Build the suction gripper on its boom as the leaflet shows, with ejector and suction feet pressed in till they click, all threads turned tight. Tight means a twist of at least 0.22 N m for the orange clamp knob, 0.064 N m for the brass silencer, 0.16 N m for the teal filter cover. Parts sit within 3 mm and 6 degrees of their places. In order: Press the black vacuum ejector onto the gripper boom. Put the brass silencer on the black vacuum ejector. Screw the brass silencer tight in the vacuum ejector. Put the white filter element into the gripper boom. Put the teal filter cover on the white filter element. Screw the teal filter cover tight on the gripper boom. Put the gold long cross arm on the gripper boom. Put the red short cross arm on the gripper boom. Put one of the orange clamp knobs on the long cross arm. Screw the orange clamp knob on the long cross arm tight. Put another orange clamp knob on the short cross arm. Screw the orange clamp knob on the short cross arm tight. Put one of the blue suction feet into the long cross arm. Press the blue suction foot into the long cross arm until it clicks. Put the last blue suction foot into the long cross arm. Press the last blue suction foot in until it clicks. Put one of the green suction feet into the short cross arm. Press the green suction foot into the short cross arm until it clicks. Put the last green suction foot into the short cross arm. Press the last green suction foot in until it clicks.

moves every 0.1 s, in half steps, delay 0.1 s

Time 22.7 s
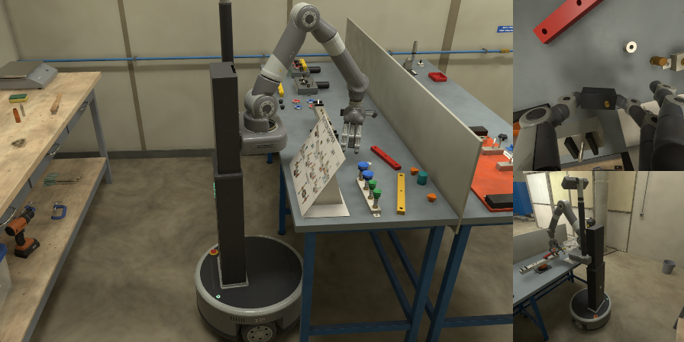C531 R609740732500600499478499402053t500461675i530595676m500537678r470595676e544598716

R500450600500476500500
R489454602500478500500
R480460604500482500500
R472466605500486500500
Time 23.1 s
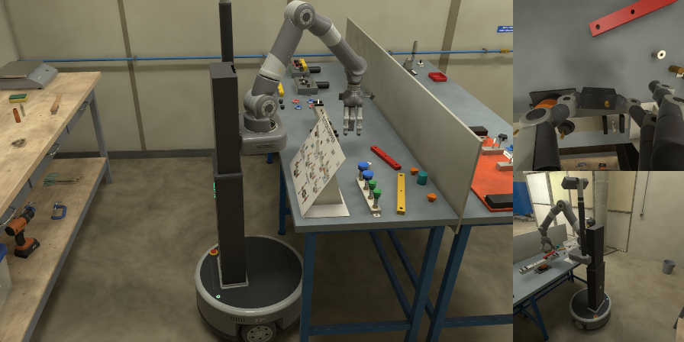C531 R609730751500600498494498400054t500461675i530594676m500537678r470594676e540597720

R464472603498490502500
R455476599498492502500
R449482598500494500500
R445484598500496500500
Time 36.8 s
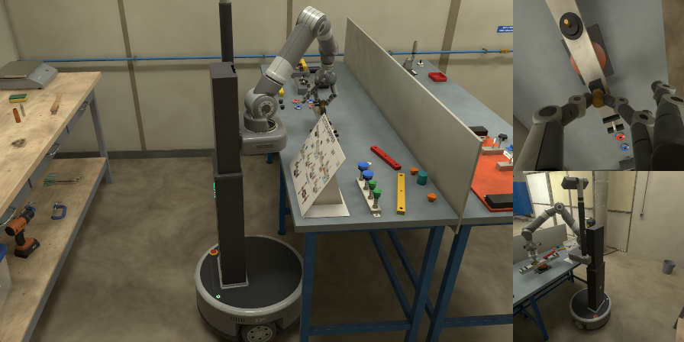C531 R583724802497600501407497536014t500479675i530599675m500516677r470594676e553605722

R500506500
R500506500
R500508500
R500508498
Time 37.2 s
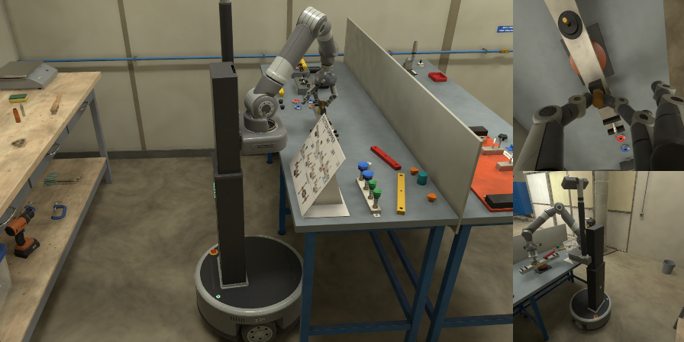C531 R583726803497600501407497536014t500479675i530599675m500516677r470594676e554606723

R500508498
R500508500
R500508500
R500500500
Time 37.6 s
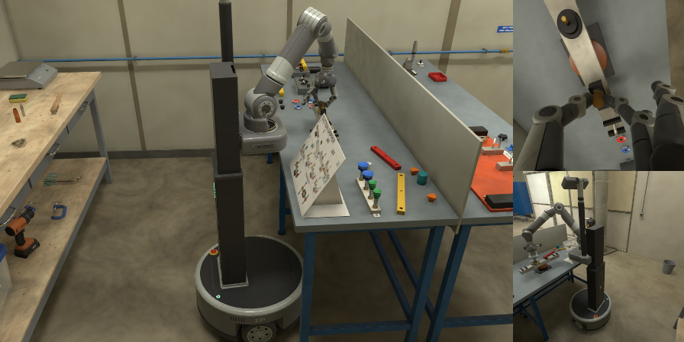C531 R583727803497600502407497536014t500480675i530599675m500517677r470594676e554606723

hold
hold
hold
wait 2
R500500500500542500500
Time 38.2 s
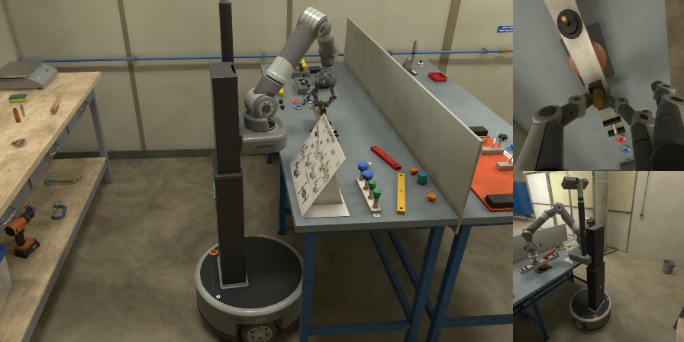C531 R583727803497600501407497536014t500480675i530599675m500517677r470594676e554606723

R500500500500586500500
R500500500500600500500
R500500498500600500500
R500500498500600500500
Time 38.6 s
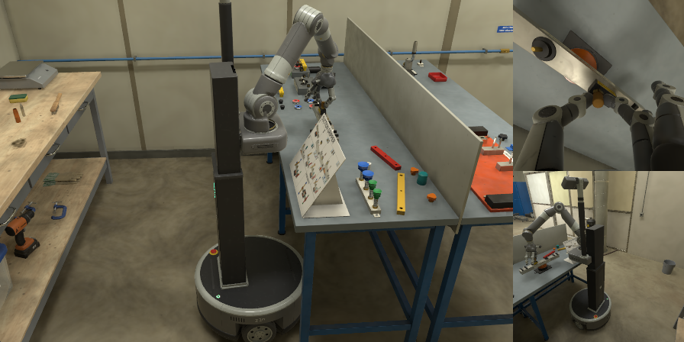C531 R583727802498600503445497583014t500480675i530599675m500517677r470594676e550604725

R500500500500600500500
R500500500500600500500
R500500500500600500500
R500500500500598500500
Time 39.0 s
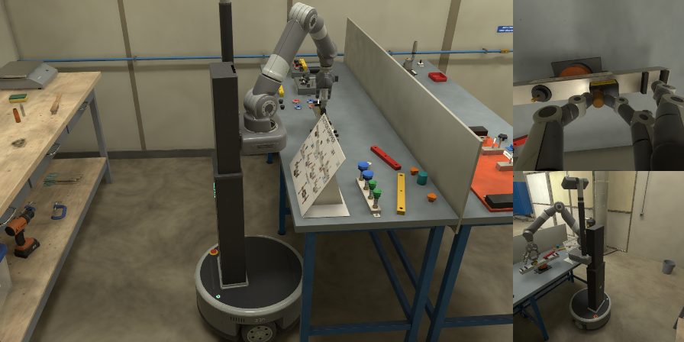C531 R583727802501600503528497596014t500479675i530599675m500516677r470594676e543602729

R500500500500598500500
R500500500500600500500
R500500500500600498500
R500500500500600498500
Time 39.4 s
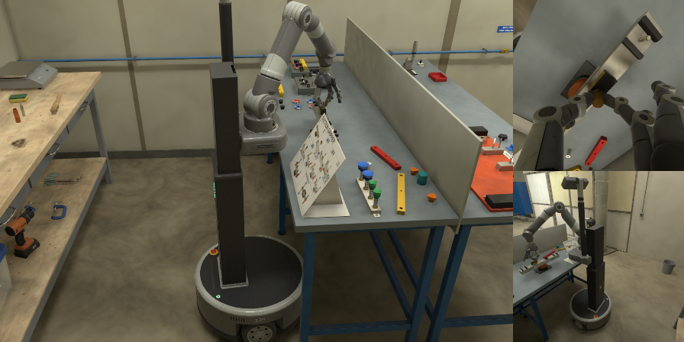C531 R583727802503600501587497549014t500479675i530599675m500516677r470594676e538601733

R500500500500600500500
R500502500500602500500
R500502500500604500500
R500500500500604500500
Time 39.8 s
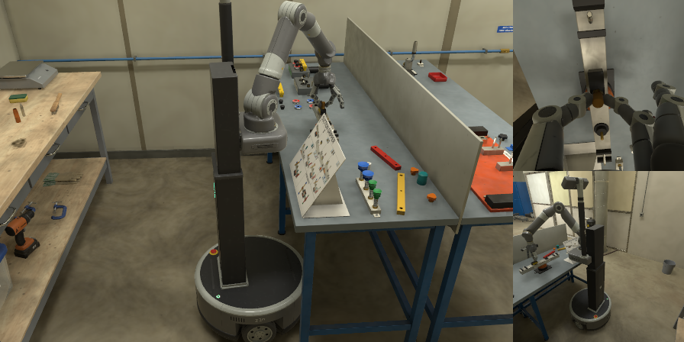C531 R583727802503600499598497482014t500479675i530599675m500516677r470594676e534601736

R500500500500604500500
R500502502500606500500
R502502502500608498500
R502500500500608498500
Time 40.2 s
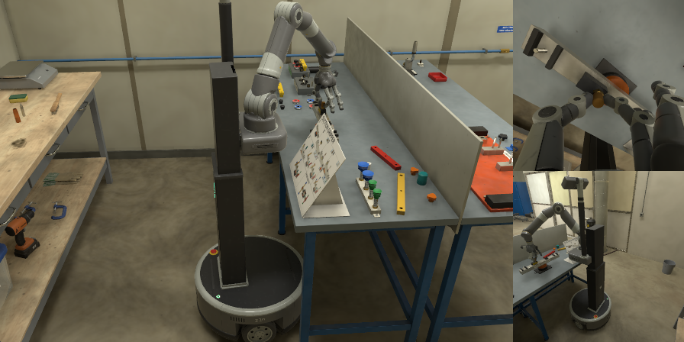C531 R583727802501600497545497411014t500479675i530599675m500516677r470594676e530602741

R502500500500608500500
R502502500500610500500
R502502500500610500500
R502502500500584500500t500505499m500492497
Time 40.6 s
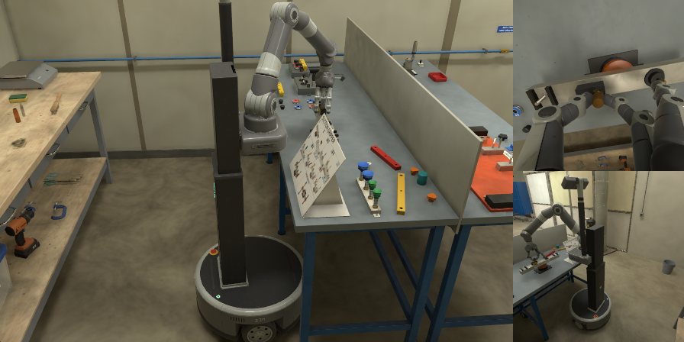C531 R583727802499600497473497404014t500479675i530599675m500516677r470594676e527603745

R502502500500538500500t500499500m500499500
R502500500500508500500t500498500m500501500
Rt500497500m500502500
R502502498500472500500t500496500m500503500
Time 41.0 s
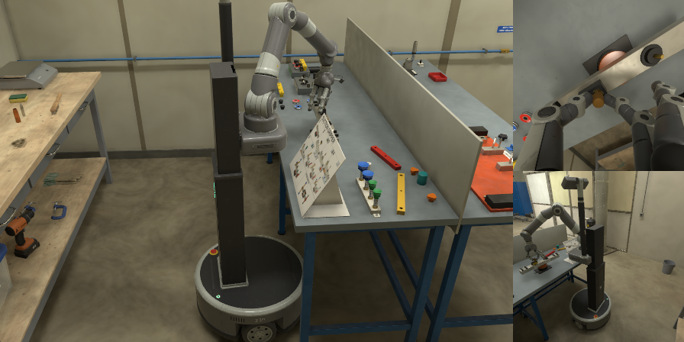C531 R583727802498600497447497415018t500477675i530599675m500519678r470594676e525603747

R500502498500426500500t500494500i500507496m500507500r500509496
R500500498500396500500t500496501i500515491m500507500r500519490
R500498498500388500500t500497501i500516490
R500498500500390500500i500515490r500516489
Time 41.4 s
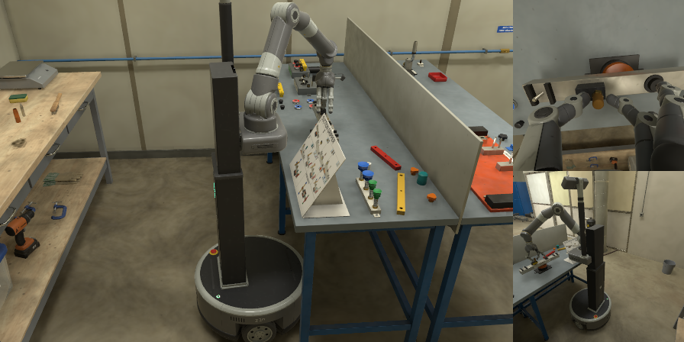C531 R583727802500600497503497400029t500473675i530608670m500525678r470607670e527603744

R500500500500392500500i500512491r500513490
R500500500500392500500i500509493r500510492
R500500500500392500500i500505495r500506495
R502500500500394500500r500504497
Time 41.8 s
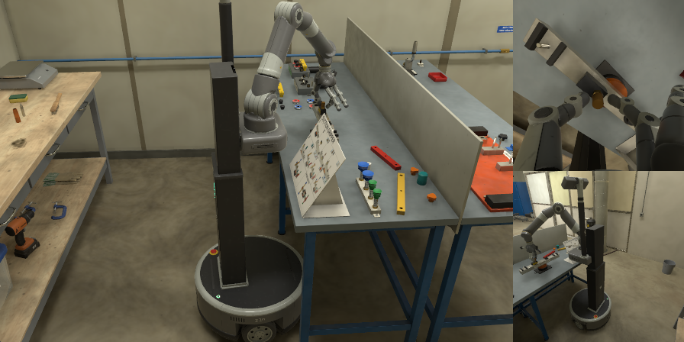C531 R583727802503600498583496445031t500472676i530623659m500527678r470622659e532601739

R502500500500396500500i500502498
R500500500500398502500
R498500500500398502500
R500500500500400500500
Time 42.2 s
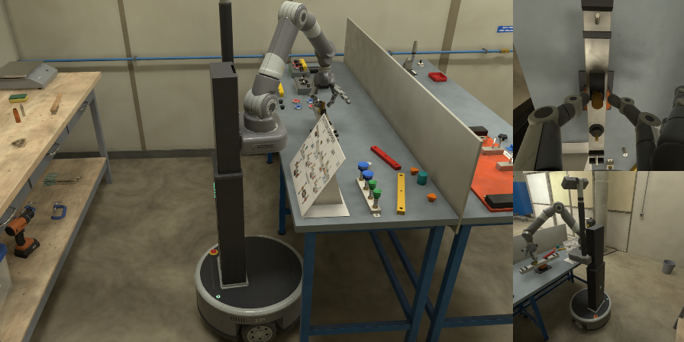C531 R583727802503600500599497512031t500472676i530625657m500527678r470625657e535601736

R500500500500400500500
R500500498500398500500
R500500498500398500500
R500498500500398500500
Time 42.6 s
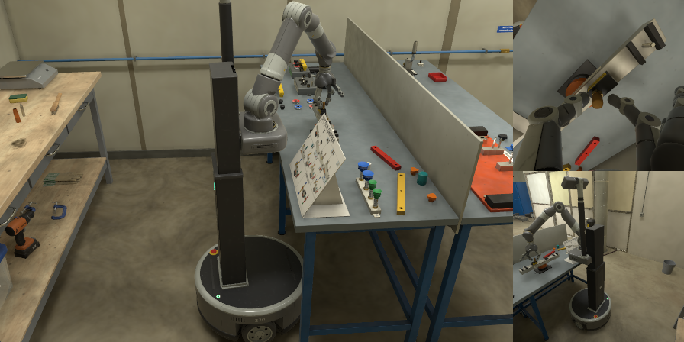C531 R583727802502600503553496585031t500472676i530625657m500527678r470625657e541601731

R500498500500398500500
R500500500500398502500
R500502500500398502500
R500502500500400500500
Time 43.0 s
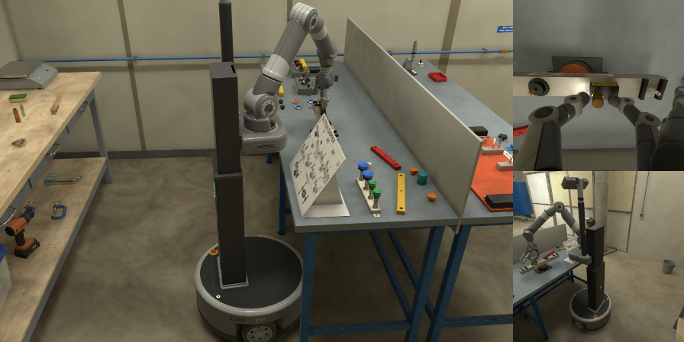C531 R583727803499600503477496597031t500472676i530625657m500527678r470625657e547603727

R498500500500400500500
R498500500500398500500
R500500498500402500500t500503500m500497500
R500500498500438500500t500505500m500490500
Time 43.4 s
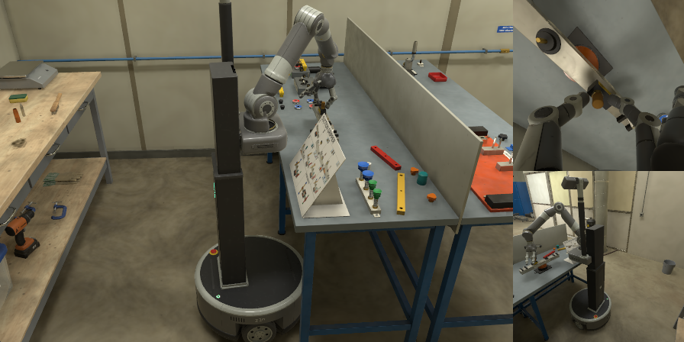C531 R583727802497600502415496553031t500472676i530625657m500526678r470625657e552605724

R500500500500478500500t500505500m500495500
Rt500505500m500495500
Rt500505500m500496500
Rt500501500m500498500
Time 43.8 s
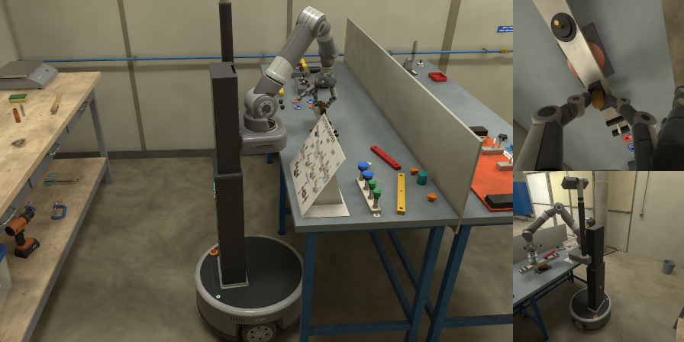C531 R583727802497600502410496544019t500477676i530625657m500520678r470625657e553606723

Rt500504499i500497502m500493498r500497503
R500500500500506500500t500507497i500493506m500487495r500493506
R500500500500540500500t500511496i500493506m500484493r500493506
R500498500500578500500t500510496i500492506r500492506
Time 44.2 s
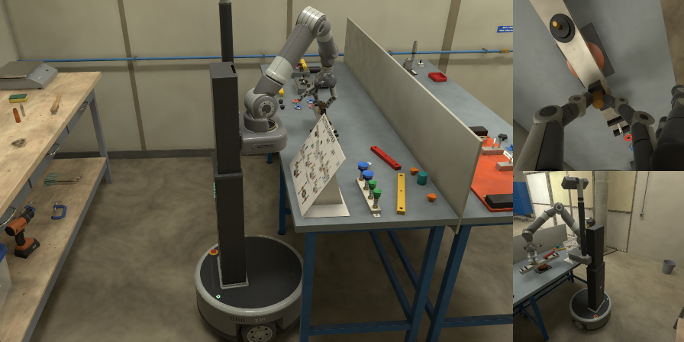C531 R583727802497600502413496550015t500479676i530620660m500517678r470621661e553606724

R500498500500596500500t500511496i500492506m500484493r500492506
R500498500500600500500i500492506m500484494r500492506
R500498500500600500500i500492505r500492505
R500498500500600500500i500492505r500492505
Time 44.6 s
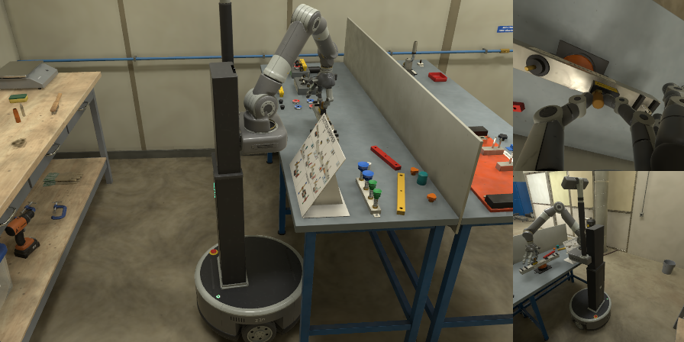C531 R583727802499600503478497597014t500479675i530610668m500516677r470610668e546603727

R500498500500600500500i500492505r500492505
R500498500500600500500i500492505r500492505
R500498500500600500500i500492504
R500498500500600500500
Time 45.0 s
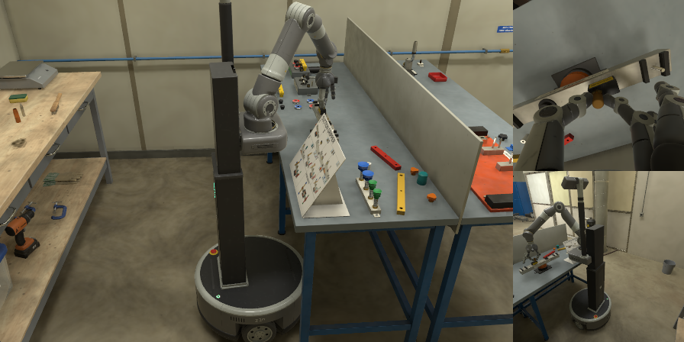C531 R583727802501600503553497585014t500479675i530600674m500516678r470601674e541601731

R500498500500600498500
R500498500500600498500i500497501
R502498500500602500500
R502498500500604500500
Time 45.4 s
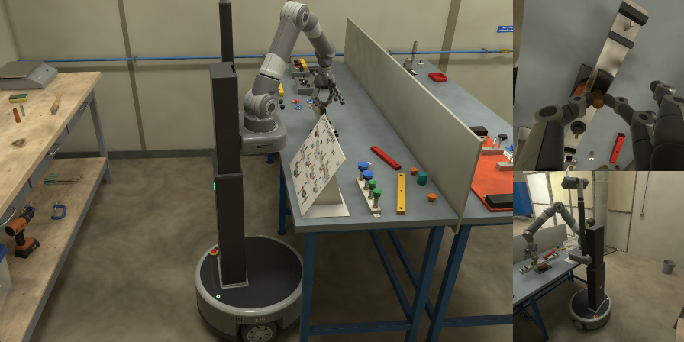C531 R583727802503600500597497523014t500479675i530595676m500516678r470600675e536601735

R502498500500604500500
R502498500500604500500
R502498500500604500500
R502498500500604498500m500486494
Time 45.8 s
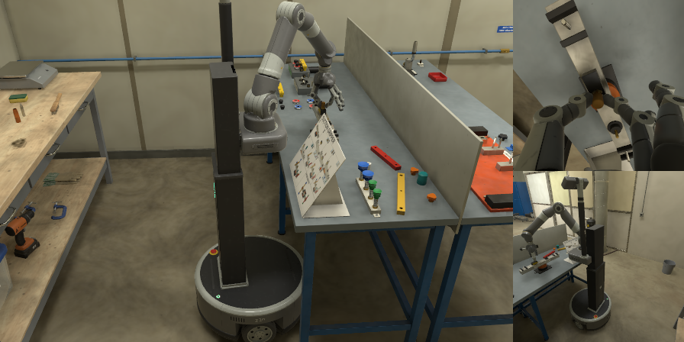C531 R583727802502600498583497445014t500479676i530595676m500516678r470600675e532602739

R502498500500604498500
R502498500500608500500
R502500500500610500500
R502500500500608500500
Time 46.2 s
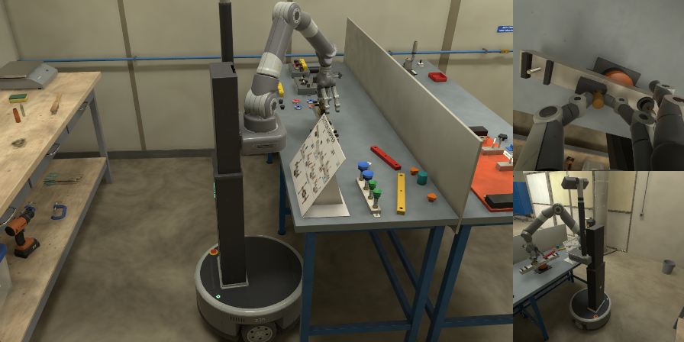C531 R583727802500600497516497401014t500479675i530595676m500517678r470600675e528603744

R502498498500608500500e487504514
R502498498500610500500
R502498498500584500500t500505498m500492497
R500498498498538500500t500500499m500499500
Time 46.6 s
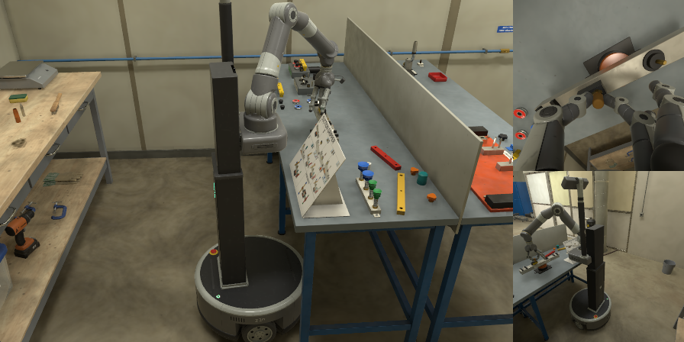C531 R583727802498600498447497415014t500479675i530595676m500517678r470600675e526603746

Rt500498500m500501500
R502500498500500500500t500498500m500503500
R500500498500474500500t500497500m500504500
R500500500500428500500t500494500i500509496m500508500r500507496
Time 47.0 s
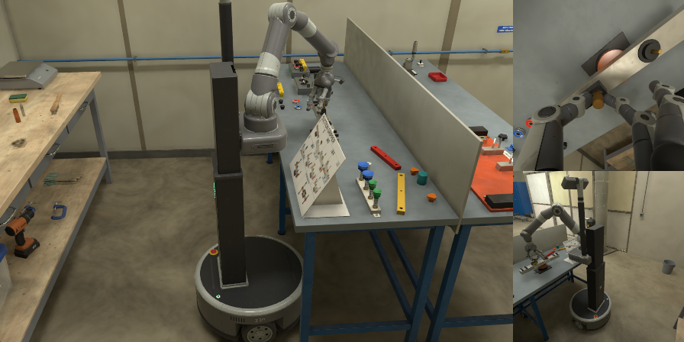C531 R583727802498600497446496416020t500477676i530595676m500520678r470600675e525603747

R500500500500398500500t500494500i500516491r500514491
R502500498500390500500t500496500i500517490r500518487
R500500498500388500500i500516489r500516488
R500500500500388500500i500513491r500512491
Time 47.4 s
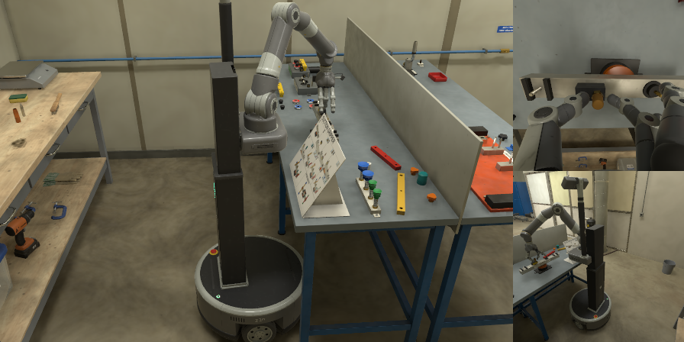C531 R583727802501600496525496403032t500471676i530613666m500527678r470617663e529602743

R500500500500390500500i500510493r500507494
R500500500500392500500i500507495r500503497
R500498500500394500500
R500498500500396502500
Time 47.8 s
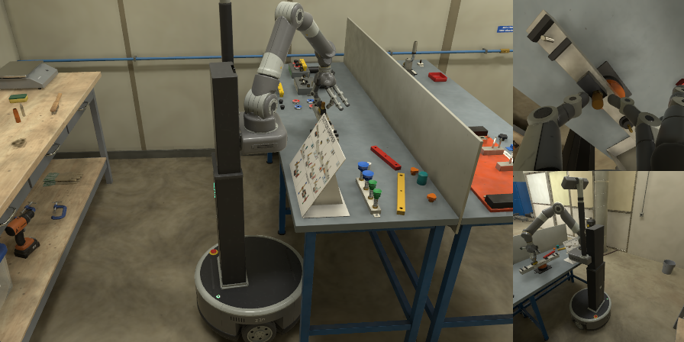C531 R583727802504600498589496455032t500471676i530624658m500527678r470620661e532601739

R500500500500396502500i500501499r500503497
R500500500500396500500r500503497
R500500500500398500500i500502498r500503497
R500500500500400502500r500503497
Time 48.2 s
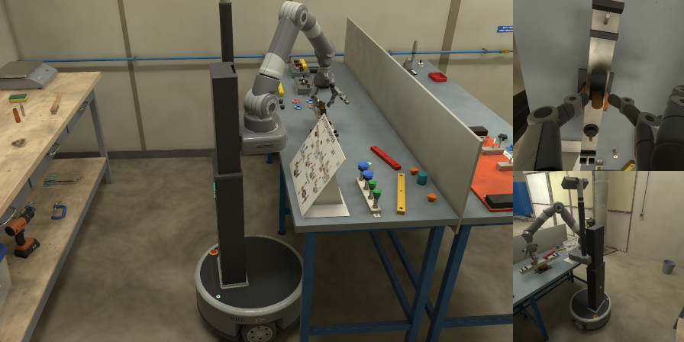C531 R583727802504600500597496523032t500471676i530623659m500527678r470618663e535601735

R500500500500400502500r500504497
R500500500500400500500
R498500498500400500500
R500498500500400500500r500505496
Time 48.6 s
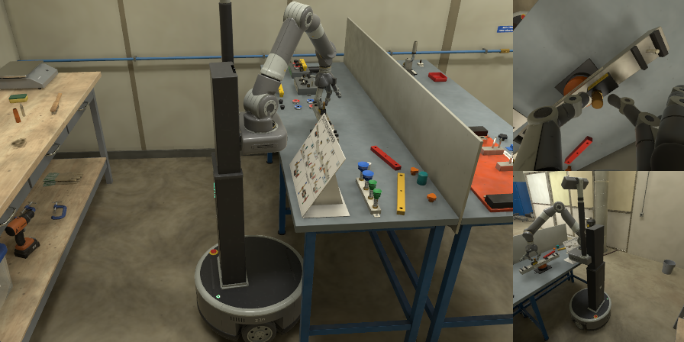C531 R583727802502600503552497585032t500471676i530623659m500527678r470619662e540601731

R500500500500400500500r500505496
R500500500500400500500
R500500500500400502500
R500500500500398502500r500502498
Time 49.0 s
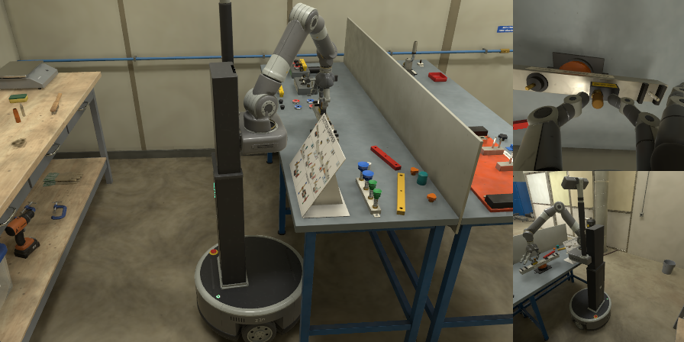C531 R583727803500600503477497597032t500471676i530623659m500527678r470623659e545602727

R500500498500398500500
R500500498500410500500t500504500i500502498m500495500r500502498
R500500500500448500500t500510500
R500500500500484500500t500506500m500495500
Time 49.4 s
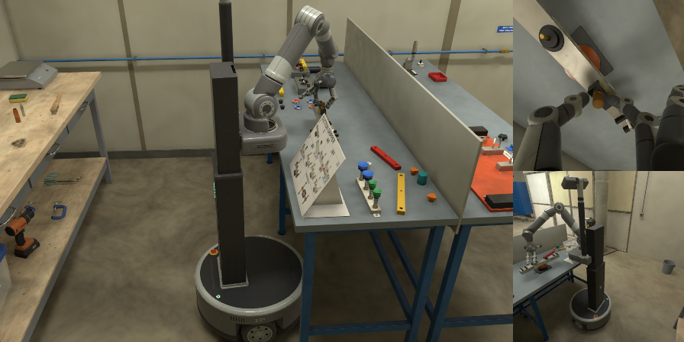C531 R583727802497600502420496559028t500473676i530622659m500525678r470622659e551605724

Rt500505500m500495500
Rt500504500m500495500
R500500500t500501500m500498499
Rt500504498i500500499m500494497r500500499
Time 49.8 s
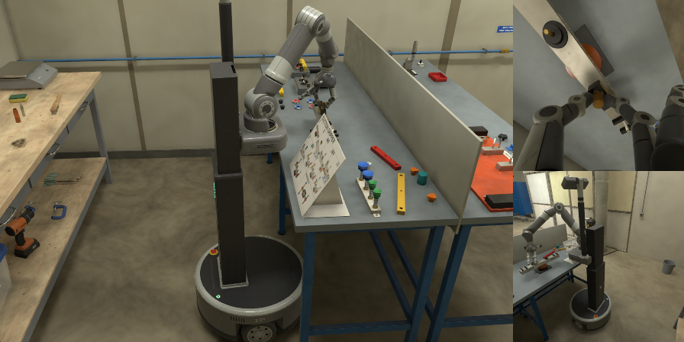C531 R583727802497600502418496557017t500479676i530622659m500519678r470622659e552605724

R500500500500510500500t500508497i500497503m500488495r500497503
R500500500500548500500t500511496i500493505m500485494r500493505
R500500500500584500500t500510496i500493505r500493505
R500500502500598500500t500511496i500492506m500485494r500492506
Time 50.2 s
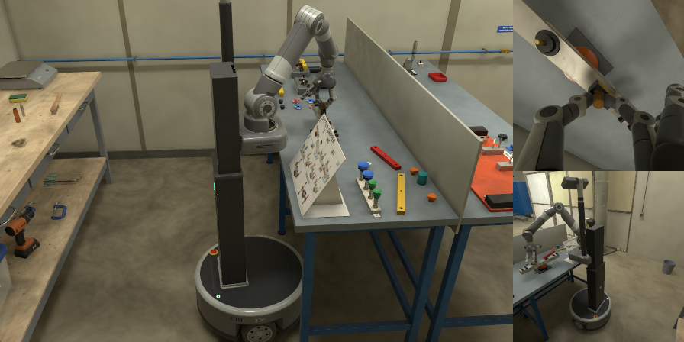C531 R583727802498600503435497576014t500480675i530616665m500517677r470616664e551605725

R500498502500602500500i500492505r500492505
R500498502500602500500i500492505r500492505
R500500502500600500500m500486495r500494504
R500500500500600498500i500493504r500493504
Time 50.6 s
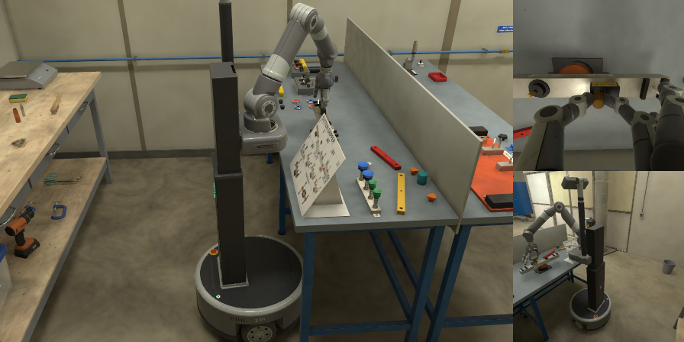C531 R583727802500600503517497598014t500480675i530606671m500517677r470606671e544602729

R502498500500602498500
R502498502500602500500i500495503r500497501
R502500500500600500500i500496502r500497501
R502500500500600500500
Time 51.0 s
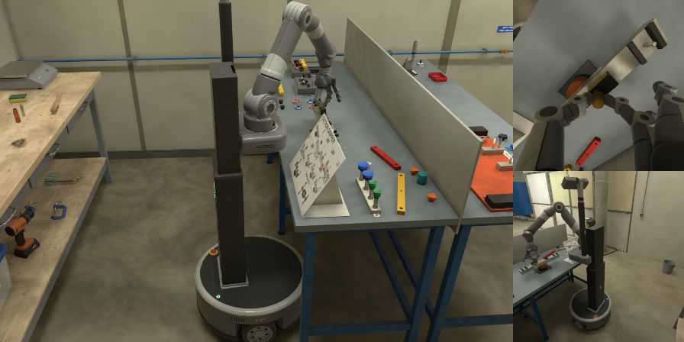C531 R583727802502600501582497557014t500480675i530600675m500517677r470600674e538601733

R502500500500602498500r500496502
R502500500500602498500i500498500r500496502
R502500500500602500500
R502500500500604500500i500498501
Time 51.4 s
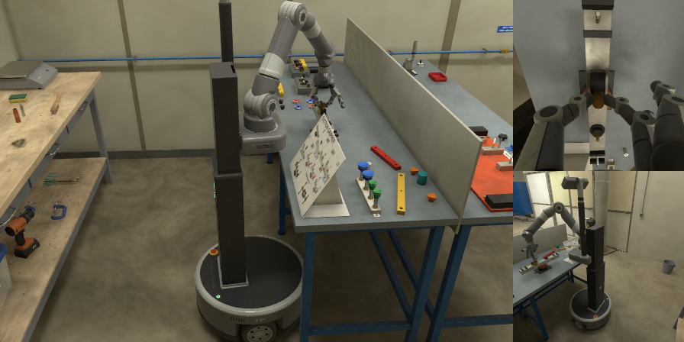C531 R583727802503600499598497482014t500480675i530596675m500517677r470596676e534601737

R502500500500606500500
R502500500500606498500
R502500498500608498500
R502500498500610500500
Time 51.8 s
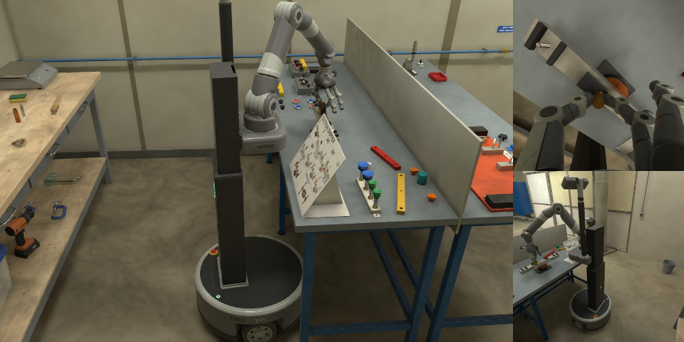C531 R583728802502600497562497422014t500480675i530595676m500517677r470595676e531602741

R502500498500612500500e491506515
R502500498500612500500
R502500498500610500500
R500500498500608500500t500510496i500499500m500487495
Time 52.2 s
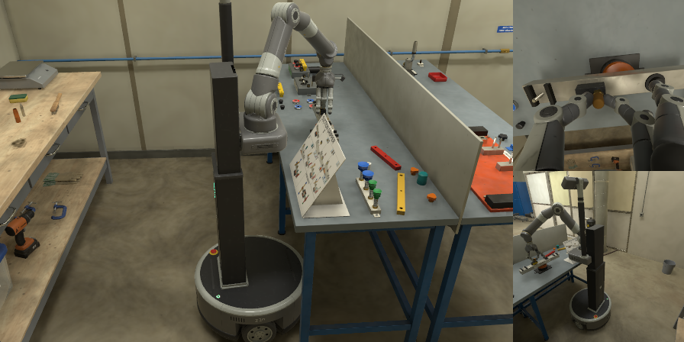C531 R583728802499600497481497402014t500480675i530595676m500517677r470595676e528603744

R500500498500578500500t500504498m500494498
R500500498500532500500t500499500i500501500m500501500
Rt500498500i500501500m500502500
Rt500497500m500503500
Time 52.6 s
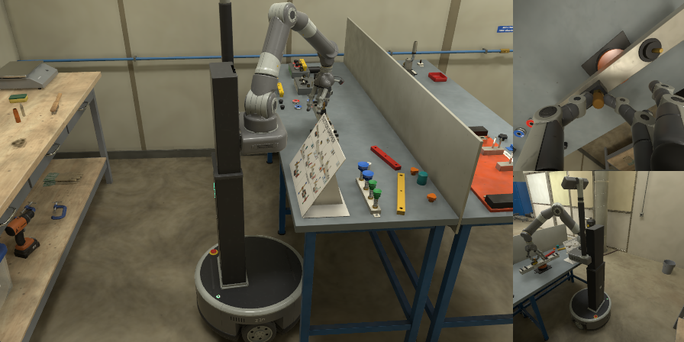C531 R583728802498600498439497421017t500479675i530596676m500518677r470595676e525603747

R500500498498464500500t500496500m500504500
R500500498498418500500t500494500i500511494m500506500r500511494
R500500500500394500500i500517490r500517491
R500498500502388500500i500517490m500504500r500520487
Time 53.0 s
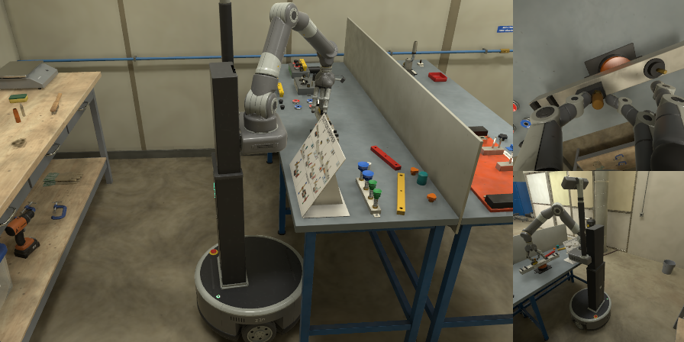C531 R583728802500600496486496401028t500473676i530604672m500524677r470605672e527603745

R500498500500388500500i500516489r500515490
R500500500500390500500i500513490r500512491
R500502500500392502500i500509492r500508493
R500500500500392500500i500505495r500504496
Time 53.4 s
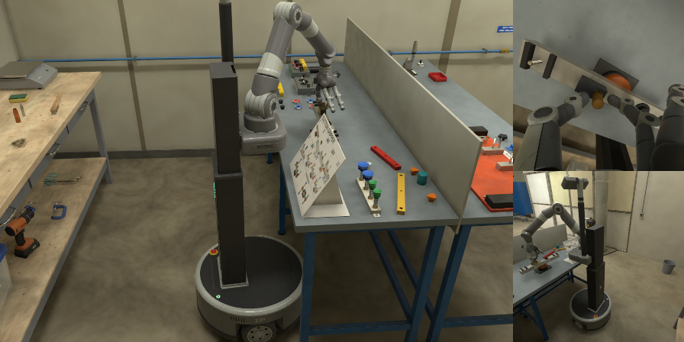C531 R583728802502600497566496425031t500472676i530622660m500526677r470621660e531602740

R502498500500394500500i500503497r500504496
R500498500500394500500r500505496
R500500500500396500500
R500500500500398500500r500504496
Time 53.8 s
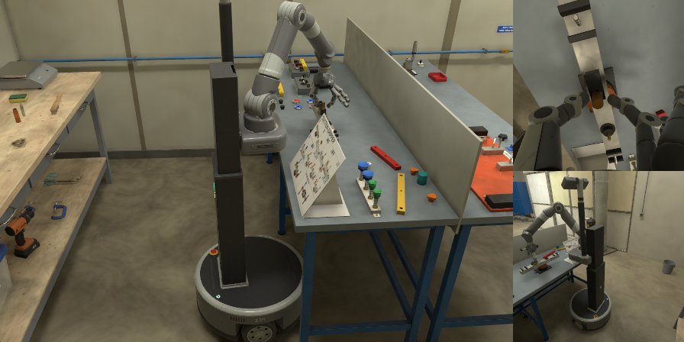C531 R583728802504600499599496488031t500472676i530624657m500526677r470622659e534601737

R500500500500400502500
R500500500500400502500r500501499
R500500500500400500500
R500500500500400500500
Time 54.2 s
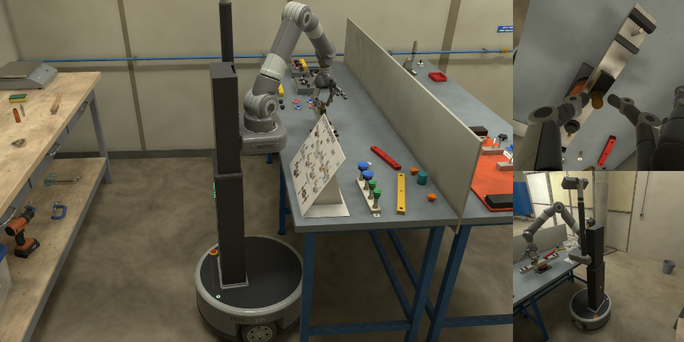C531 R583728802503600502572497569031t500472676i530624657m500526677r470625656e539601732

R500500500500400500500
R500500500500398500500
R498500500500398500500
R500500498500400500500
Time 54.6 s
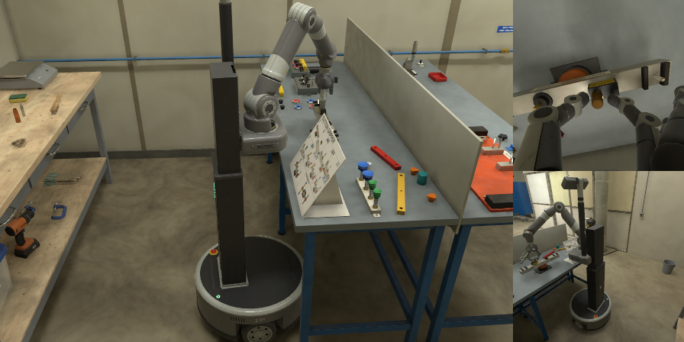C531 R583728803501600504502496600031t500472676i530624657m500526677r470625656e545602728

R500500498500400500500
R500500500500400500500
R500500500498400500500
R500500500498416500500t500506500m500495500
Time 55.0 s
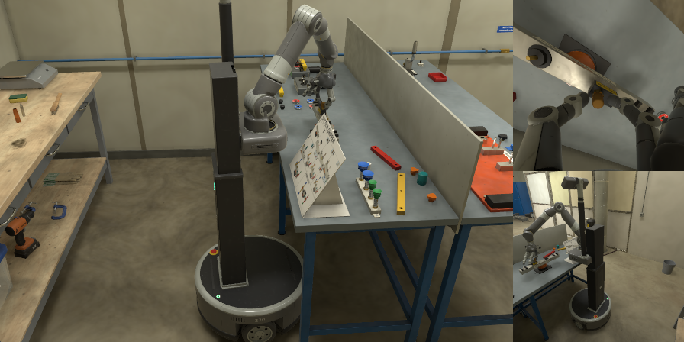C531 R583728802498600503431497572031t500472676i530624657m500526677r470625656e551605725

R500500500500456502500t500501500m500499500
Rt500504499i500498502m500494499r500497503
R500500500500500500500t500504500i500501500m500496500r500499500
Rm500497501
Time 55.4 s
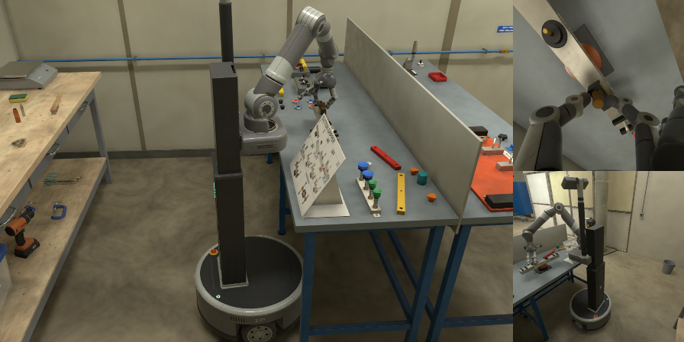C531 R583728802497600502418496557024t500475675i530624657m500522677r470624657e553606724

Rt500503501m500497501
Rt500499501m500496501
Rt500502499i500498501m500496498r500504496
Rt500507497i500494505m500491496r500501499
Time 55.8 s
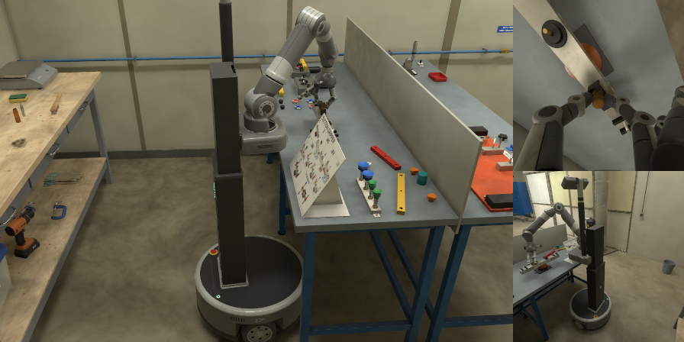C531 R583728802497600502418497557018t500477676i530624657m500518678r470619662e553606724

Rt500511496i500493506m500485493r500498502
Ri500492506r500495504
R500498498500528500500t500510497i500492506m500486495r500494504
R500498500500570500500i500492506r500494504
